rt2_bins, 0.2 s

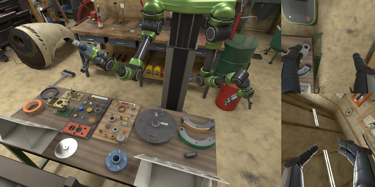R 819 -239 736, 69 54 49, -20 79 -58, 52, tips 0 -35 146, 12 34 147, -12 34 147. L 308 456 172, 0 0 -100, -1 100 0, 126, tips 0 75 145, 12 -74 147, -12 -74 147. Base. Camera 1234 69 998, -69 -23 -68, -31 95 -1

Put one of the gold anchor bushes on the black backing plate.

0 131 126 125 128 131 126 150 128 128 128 128 128 128 128 128 128 128 128 128 128 128 128 0 128 128 128 128 128 128 128 128 128 128 128 128
